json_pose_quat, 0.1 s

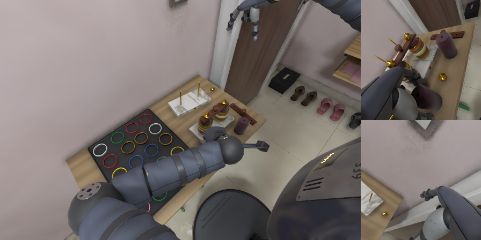R 540 -360 323, 0 0 -100, 100 0 0, 96, tips 15 -12 123, 24 105 124, 6 106 125, -10 40 66, -22 39 60. L 340 -53 68, 0 0 -100, -77 64 0, 68, tips 15 -5 124, 24 -88 125, 6 -88 125, -10 -40 66, -21 -39 60. Base. Camera 209 222 645, 45 -35 -82, -65 -76 -3
{"right": {"position": [0.540, -0.360, 0.323], "rotation": [0.000, -0.707, -0.707, 0.000], "gripper": 0.096, "thumb": [0.015, -0.012, 0.123], "index": [0.024, 0.105, 0.124], "middle": [0.006, 0.106, 0.125], "ring": [-0.010, 0.040, 0.066], "little": [-0.022, 0.039, 0.060]}, "left": {"position": [0.340, -0.053, 0.068], "rotation": [0.000, -0.423, 0.906, 0.002], "gripper": 0.068, "thumb": [0.015, -0.005, 0.124], "index": [0.024, -0.088, 0.125], "middle": [0.006, -0.088, 0.125], "ring": [-0.010, -0.040, 0.066], "little": [-0.021, -0.039, 0.060]}, "base": [0.000, 0.000, 0.000]}

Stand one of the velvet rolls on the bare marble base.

{"right": {"rotation": [0.000, -0.707, -0.707, -0.001], "middle": [0.005, 0.106, 0.125], "little": [-0.021, 0.039, 0.060]}, "left": {"gripper": 0.047, "thumb": [0.015, -0.017, 0.124], "index": [0.024, -0.076, 0.125], "middle": [0.006, -0.076, 0.125], "little": [-0.021, -0.039, 0.059]}}
